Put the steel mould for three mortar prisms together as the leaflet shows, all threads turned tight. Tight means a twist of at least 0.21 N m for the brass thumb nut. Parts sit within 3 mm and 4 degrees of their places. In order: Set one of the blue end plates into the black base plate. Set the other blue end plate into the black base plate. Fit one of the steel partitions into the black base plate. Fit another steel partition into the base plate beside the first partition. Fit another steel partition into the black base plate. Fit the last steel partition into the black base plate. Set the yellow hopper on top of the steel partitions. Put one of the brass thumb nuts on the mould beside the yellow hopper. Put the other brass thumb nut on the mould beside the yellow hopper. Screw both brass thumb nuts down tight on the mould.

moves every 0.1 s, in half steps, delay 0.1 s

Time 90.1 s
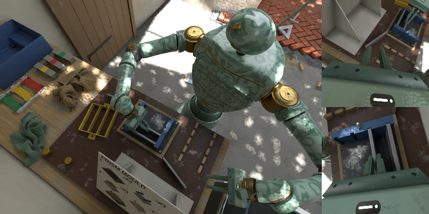C565 R488690307553579468449500414010e469645396 L548657245428568513519501598024e657636251

hold
R502502501500500500500
hold
R496492503
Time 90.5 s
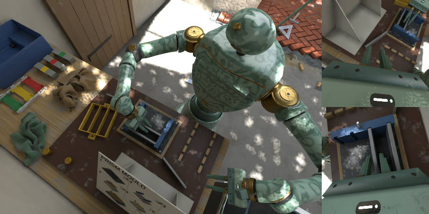C565 R489690307553579469450500414024e469645396 L548657245428568513519501598024e657636251

R490482507
R481464513
R470442517500502500500
R486440498500508500500
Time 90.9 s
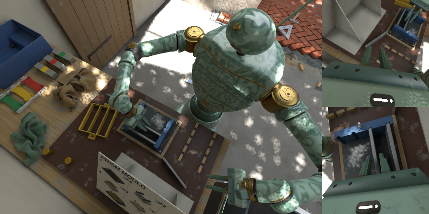C565 R486686308553579469449500414024e469643397 L548657245428568513519501598024e657636251

R520456456500514500500
R548478425500518500500
R558494414500518500500
R561502412500518500500
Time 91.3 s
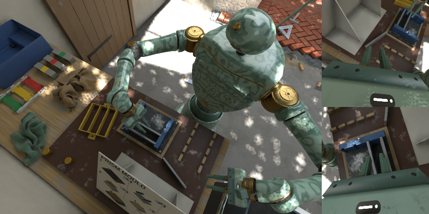C565 R489677301550579464441500419024e469639393 L548657245428568513519501598024e657636251

R559506411498520499500
R559508411498518499500
R560508409500518500500
R558508412499518502500
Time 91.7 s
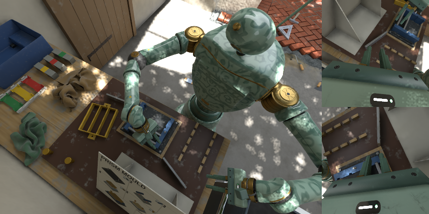C565 R502678281545579458431501427024e475641377 L548657245428569513519501598024e657636251

R556506418497518501500
R544504434497514501500
R529504456497508501500
R515502476498506499500
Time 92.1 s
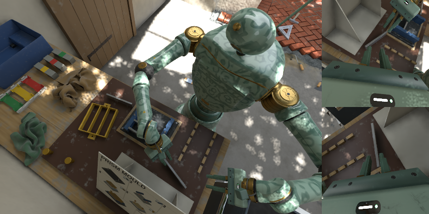C565 R513680264540579453423501436024e485641362 L548657245428568513519501598024e657636251

hold
hold
hold
hold
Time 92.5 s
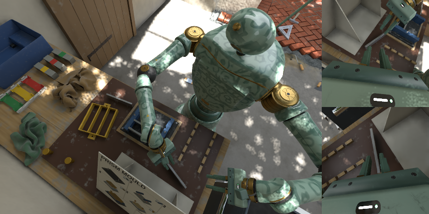C565 R515680261539578451421501438024e487641360 L548657245428568513519501598024e657636251

hold
R504508495501500503500
R511518490
R517530482
R522540477499500502500
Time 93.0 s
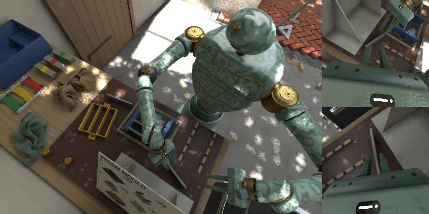C565 R516682259538579452421500438024e488642358 L548657245428568513519501598024e657636251

R522542477
R519536478
R514526484
R510518489
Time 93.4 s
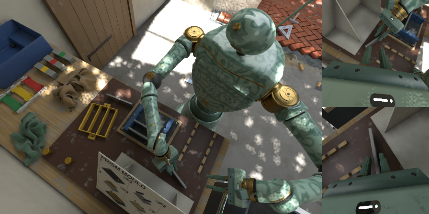C565 R520691254538579452421500438024e494647353 L548657245428568513519501598024e657636251

R504510495
R503502499
hold
hold
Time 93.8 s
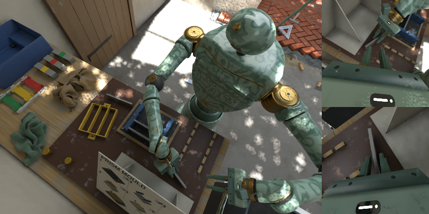C565 R522694253538579452421500438024e496648352 L548657245428568513519501598024e657636251

R499498502500500500476
hold
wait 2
R500496500
R500486500
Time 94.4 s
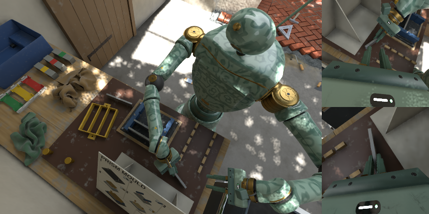C565 R522694253538579452421500438010e496648352 L548657245428568513519501598024e657636251

R499470502
R494442513
R484420526500498500500
R472420546500494500500
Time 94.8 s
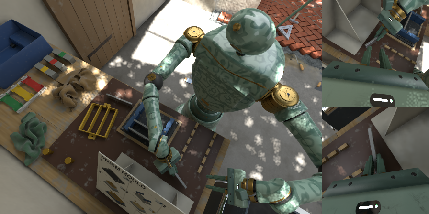C565 R521688253537579452421500438010e494644353 L548657245428568514519500598024e657636251

R461430566498492499500
R456444581498492499500
R457454588501492498500
R461466583501492498500
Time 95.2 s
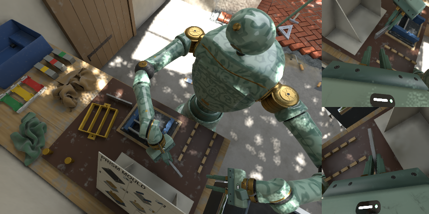C565 R513673266539579453424499435010e483637364 L548657245428568514519500598024e657636251

R464472573500492500500
R473480558
R483484541
R493490521500498500500
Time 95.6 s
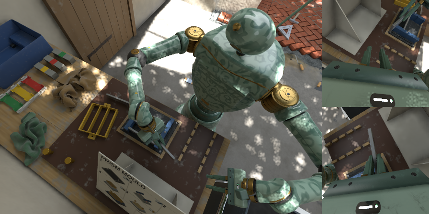C565 R505668282541579455428499431010e474635378 L548657245428568514519501598024e657636251

hold
hold
hold
hold
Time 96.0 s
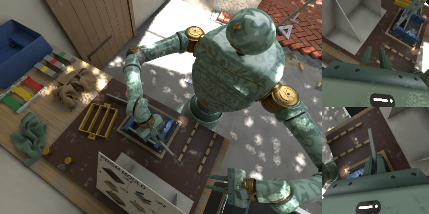C565 R504667284542580456428499430010e473635380 L548657245428568513519501598024e657636251

B499495503
B496486508
B493476514
B491468518
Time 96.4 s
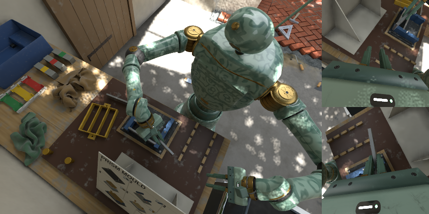C565 R504667286542580457429499429010e472635381 L549657247428568513517500598024e657636254

B489460523
B487454527
B486449530
B486446531
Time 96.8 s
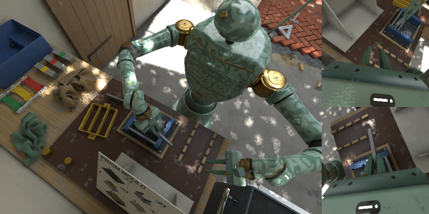C565 R502667296545580460435499424010e464635388 L550657260427568507510500599024e657636273

B486445532
B486445532
B486448530
B487453527
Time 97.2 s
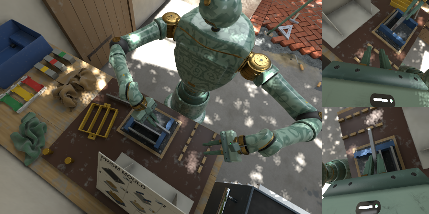C565 R498667308549579465442499418010e452635395 L549657277427568500500501600024e655636300

B488458524
B490465520
B493474515
B496484510
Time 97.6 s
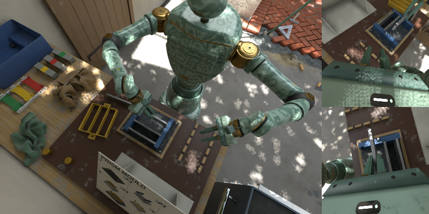C565 R495667317552579468448499414010e442635401 L548657290427569495493501600024e652636321

B498493505
hold
hold
hold
